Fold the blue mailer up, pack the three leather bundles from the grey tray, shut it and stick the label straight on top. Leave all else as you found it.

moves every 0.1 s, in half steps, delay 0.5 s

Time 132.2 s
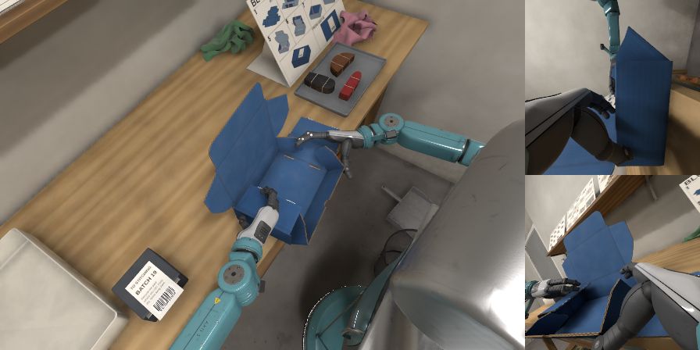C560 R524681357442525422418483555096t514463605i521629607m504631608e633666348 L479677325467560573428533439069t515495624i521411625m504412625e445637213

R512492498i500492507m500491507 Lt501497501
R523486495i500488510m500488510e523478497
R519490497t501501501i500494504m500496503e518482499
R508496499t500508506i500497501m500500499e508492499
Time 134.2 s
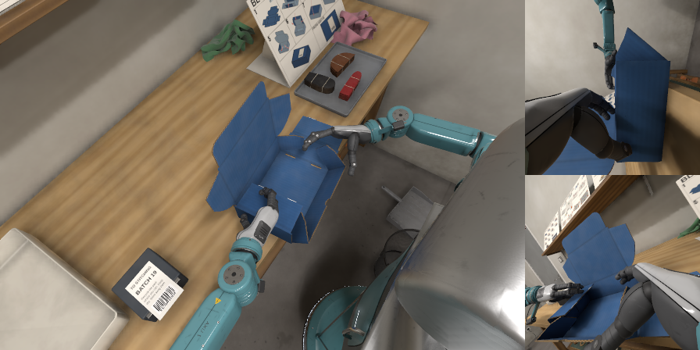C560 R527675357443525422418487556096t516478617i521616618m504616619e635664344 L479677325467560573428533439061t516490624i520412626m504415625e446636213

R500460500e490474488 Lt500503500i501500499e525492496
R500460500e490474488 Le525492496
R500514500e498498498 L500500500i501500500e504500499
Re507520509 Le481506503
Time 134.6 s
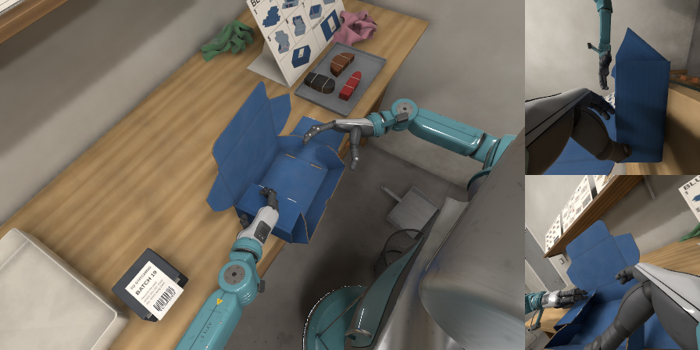C560 R527667357443525422418487556096t515478617i521616618m504616619e633661341 L479677325467560573428533440064t516492624i520412626m504413625e450634212

hold
Li501501500
Li501501500
hold
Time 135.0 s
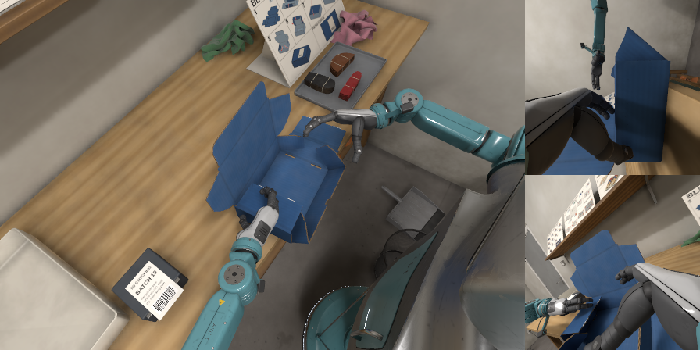C560 R527662356443525422418487555096t515478617i521616618m504616619e632657339 L479677325467560573428533440067t515494624i521412625m504412625e454633211

Li501501500
R499500496505498495500
R496498485512494486500
R495498477518490476500
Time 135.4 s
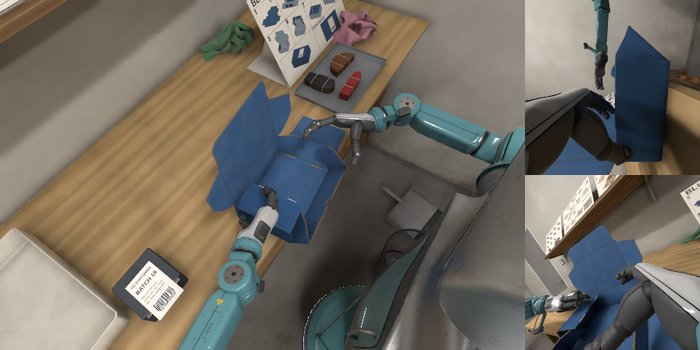C560 R527664357443525422418487556096t515478617i521616618m504616619e633660340 L479677325467560573428533439068t515495624i521411625m504412625e452634212

R493500477520490473500 Li501502500
R493502477522490473500 Li501502501
R491502478522490473500
R493504481522490473500
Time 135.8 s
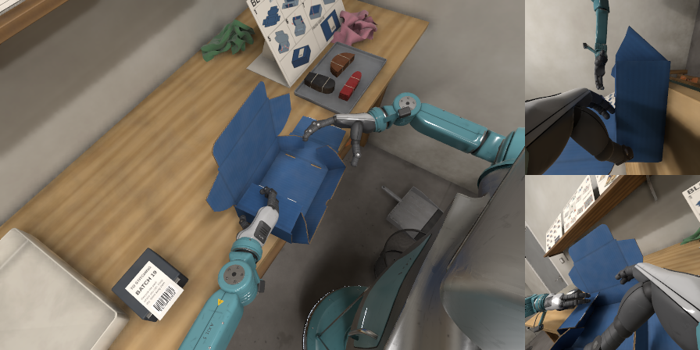C560 R527665355446531422416489554096t515478617i521616618m504616619e634657342 L479677325467560573428533439068t515495624i521411625m504412625e452634212

R492506485522490473500
R492508487522488473500 Li500502500
R492510489522488473500
R492514489522490473500
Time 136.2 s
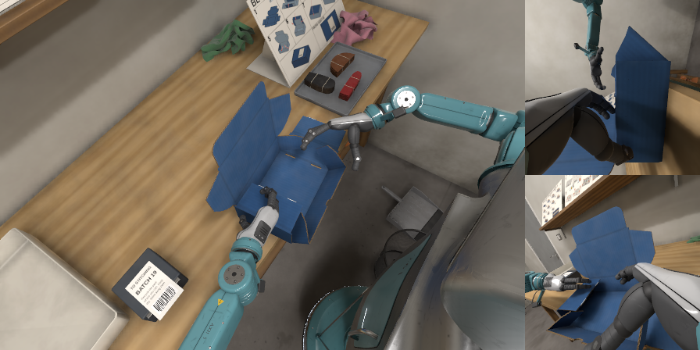C560 R526666350460552425411499546096t515478617i521616618m504616619e635646354 L479677325467560573428533439068t515495624i522412626m504412625e452634212

R492518489522492473500
R491522491522490473500
R491526491522490473500
R491530493520490475500 Li500501499
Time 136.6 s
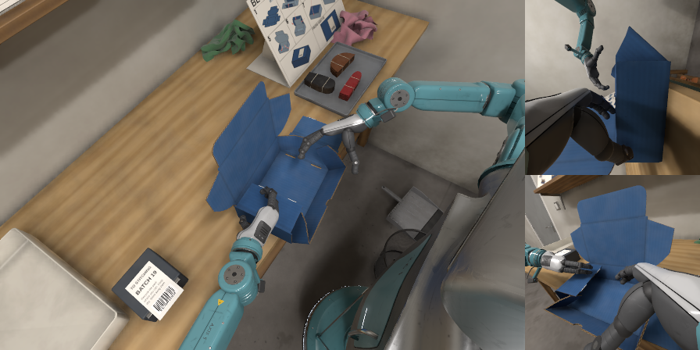C560 R525668348479570432408510539096t515478617i521616618m504616619e630635365 L479677325467560573428533439067t515495624i521412626m504412625e452634212

R493536495518492476500
R496546497512494484500
R500554498507496493500
R502552498
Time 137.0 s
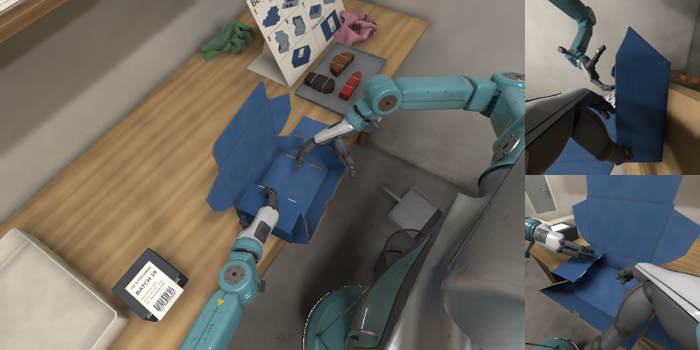C560 R524673346498583444409522535096t515478617i521616618m504616619e620638369 L479677325467560573428533439067t515495624i521412626m504412625e452634212

R500542500
R498526500
Li500501501
R502512498499500496500
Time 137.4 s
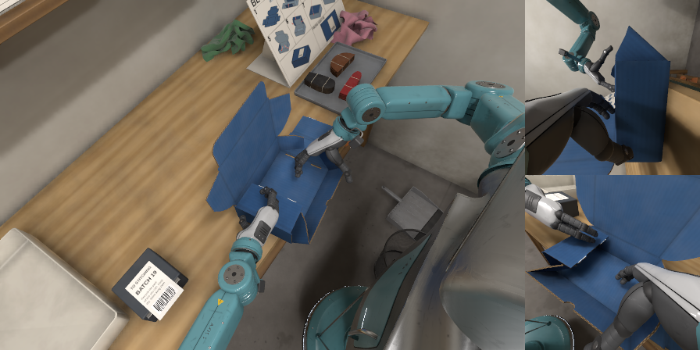C560 R524683345511587452411530534096t515478617i521616618m504616619e613644369 L479677325467560573428533439068t515495624i521412625m504412625e452634212

R502512498m499504501
Rm498505501
Rt495500501
Rt496509505
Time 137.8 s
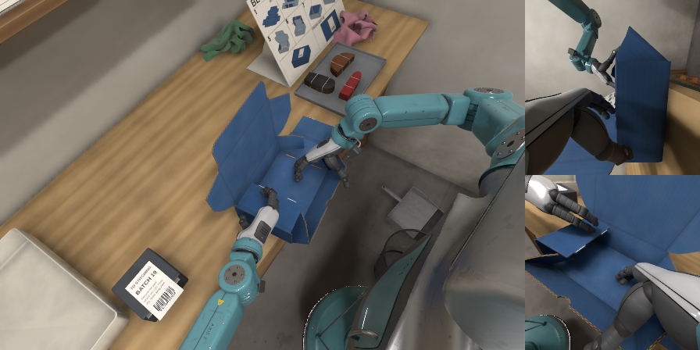C560 R523688346509588453410527534096t515478617i521616618m505613619e613645367 L479677325467560573428533439068t515495624i521412625m504412625e452634212

Rt498515506
Rt501513504
Rt503519505
Rt502525505 Li501501500
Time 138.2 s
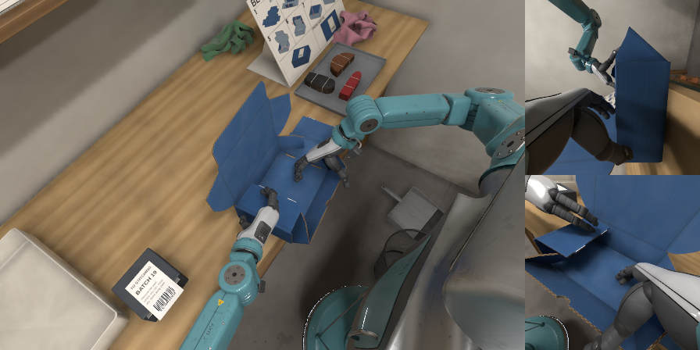C560 R523688346508588454410527535096t514478617i521616618m506613620e614645367 L479677325467560573428533440067t515495624i521412626m504412625e452634212

Rt501522505
Rt501521504
Li501500500
R498514500
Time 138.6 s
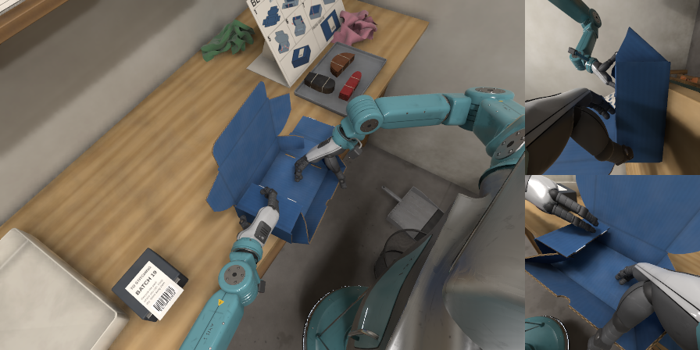C560 R523688346508588454410527535096t513491623i521616618m506613620e614645367 L479677325467560573428533439067t515495624i521412626m504412625e452634212

hold
hold
R503498492496502499500t500509502m499499501
R508484485497504504500t500501500m500499500 Li501499499
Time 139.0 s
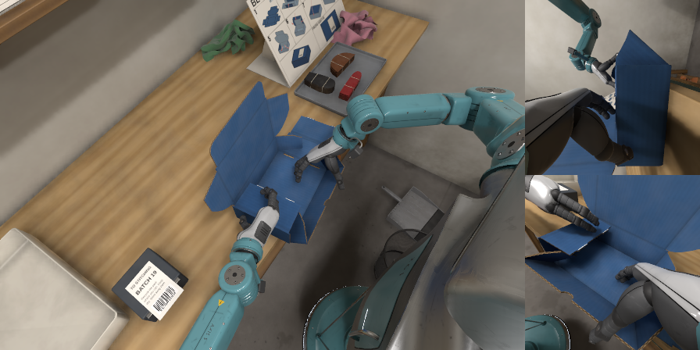C560 R524687345510588453410528534096t514497625i521616618m506620618e614645367 L479677325466560573428533439067t515495624i521413626m504412625e452634212

R506484487t500495499i500501500m501501499
R503490494t500487496i500503498m501503497
Rt501481493m499501498
Rt501483493i500500499m499498500
R500500500500500502500t501493498i500496503m498495503 Li500500501
R504504499499502504500t501502502m499495504
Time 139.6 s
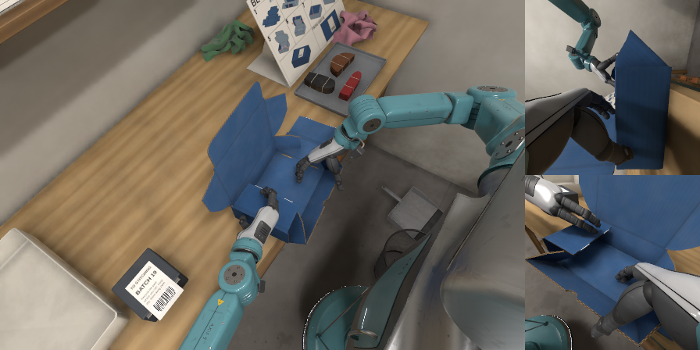C560 R525685344507588453410526535096t514502626i521616618m505619619e616644367 L479677325467560573428533439068t515495624i521412625m504412625e452634211

R509508495499504506500t501504502i500496503m499495503
R511508494501504506500t500505502i500493503m500494503
R513506492501502506500t500506502i500494504m500494503
R511506492503502507500t500502501i500495503m500495503
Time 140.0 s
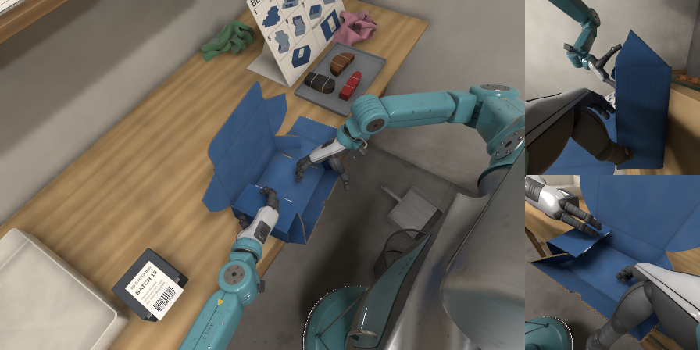C560 R525685343507588452410527535096t514483620i521618617m505620617e616643367 L479677325467560573428533439068t515495624i522412625m504412625e452634211

R511506494503504507500t500502501i500495503m500496503
R509508493503504507500t500501501i500492503m500495502
R509508493503502507500t500502501m500495502
R505506495503502507500t500502501m500495501 Li500501500
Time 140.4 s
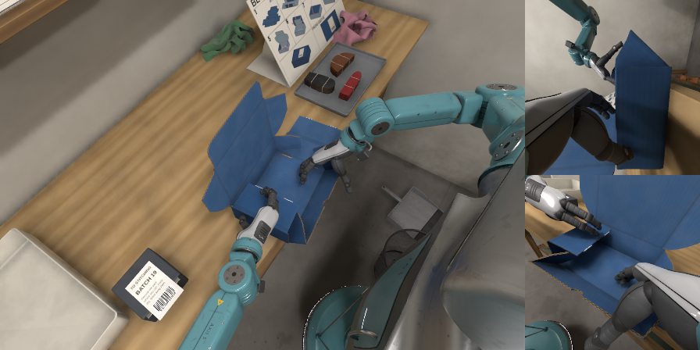C560 R527686342503588452410523537096t515487622i521611621m504613622e621642367 L479677325467560573428533440068t515495624i521412625m504412625e452634211

R501504496503504505500t500504501i500496500m500495500
R498504498t500505501
Rt500505500i500496500m500496500
R497502504t500504500i500496500m500495500
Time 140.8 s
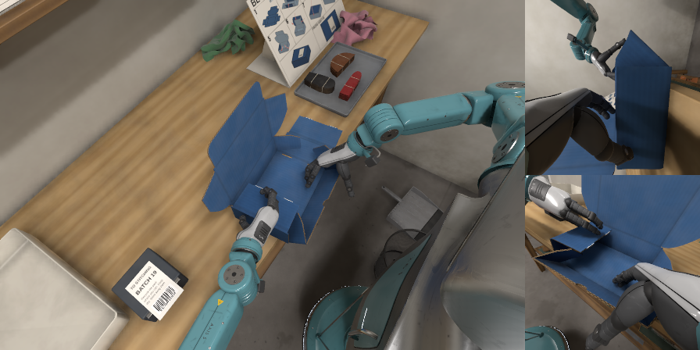C560 R529687341497589454410518540096t515490624i521604625m504607625e625640365 L479677325467560573428533440068t515495624i521412625m504412625e452634211

R493502505t500503500i500495500m500495500
R491502505t500504500i500496500m500495500
R492502503i500496500m500495500
R492502503t500503500i500496500m500495500
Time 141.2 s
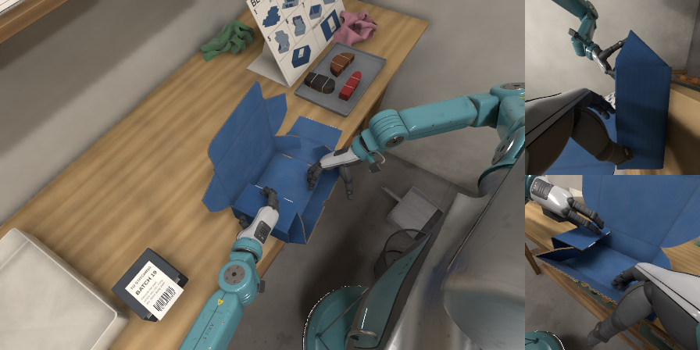C560 R529688340494590456410514542090t515495625i521599625m504601625e626641365 L479677325467560573428533440068t515495624i521412625m504412625e452634212

R491502505t500503500i500496500m500495500
R489502506498498500500t500503500i500496500m500495500 Li500501500
R489500506498498498500t500503500i500496500m500495500
R489500505499498496500t500503500i500496500m500495500
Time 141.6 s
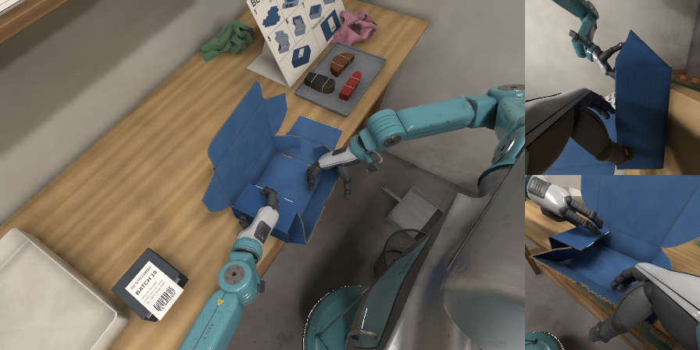C560 R527689341494590456410514542080t515499625i521593626m504595625e624642364 L479677325467560573428533440068t515495624i521412625m504412625e452634212

R489500505497498493500t500503500i500496500m500495500
R489500506497496493500t500503500i500496500m500495500
R489500506497496495500t500503500i500496500m500495500
R489502505497498495500t500503500i500496500m500495500
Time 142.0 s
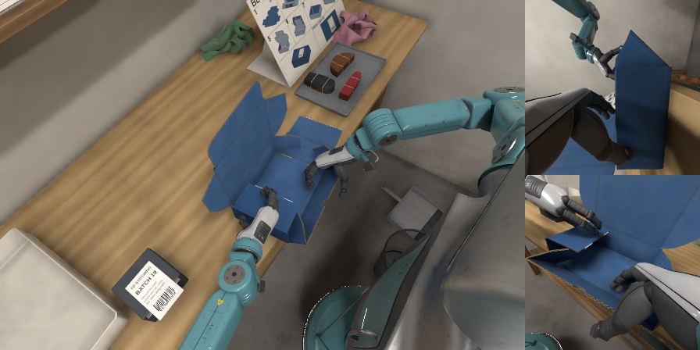C560 R525689342495589455410515541071t515503625i521588626m504589625e622643365 L479677325467560573428533440068t515495624i521412625m504412625e452634212

R489502505497498495500t500498500i500495500m500495500
R489502505497496493500i500495500m500495500
R489502505t500499500i500495500m500495500 Lt500499500
R489502505499498496500t500501500i500495500m500495500
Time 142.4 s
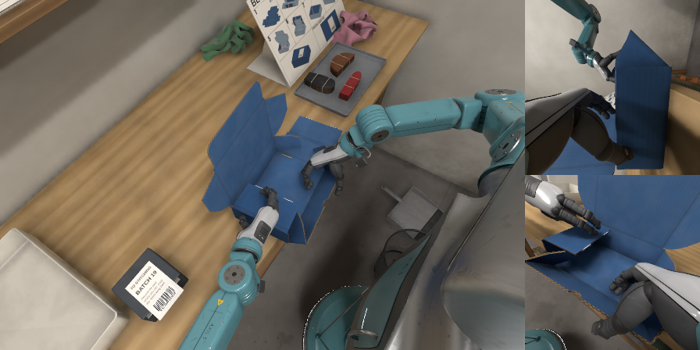C560 R523689343500589454410520538062t515506625i521583626m504583625e618645365 L479677325467560573428533439068t515495624i521412625m504412625e452634212

R491504505t500501500i500494500m500495500 Lt500498501
Rt500501500i500494500m500495500
Ri500494500m500495500 Lt500497501i501500500
Ri500494500m500495500
